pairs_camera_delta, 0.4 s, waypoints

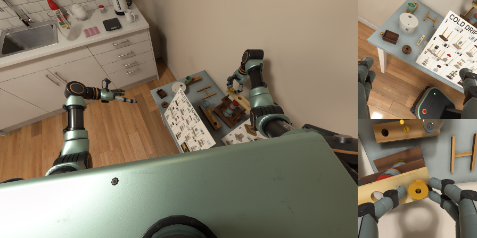R 354 -197 787, 0 43 90, -38 -84 39, 34, tips 0 -26 146, 12 25 147, -12 25 147. L -298 -130 699, 65 -5 76, 69 46 -56, 126, tips 0 75 145, 12 -74 147, -12 -74 147. Base. Camera 890, 0 -43 -90

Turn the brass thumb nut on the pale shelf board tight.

R: position x=+0 y=-2 z=+1 rotation rx=-0.1 ry=-22.9 rz=-48.4 thumb thumb_x=+0 thumb_y=-1 thumb_z=+0 index index_x=+0 index_y=+0 index_z=+0 middle middle_x=+0 middle_y=+0 middle_z=+0 | L: position x=+0 y=+0 z=+0 rotation rx=+0.1 ry=+0.0 rz=+0.0 | base forward=+0 left=+0 turn_left=+0.0
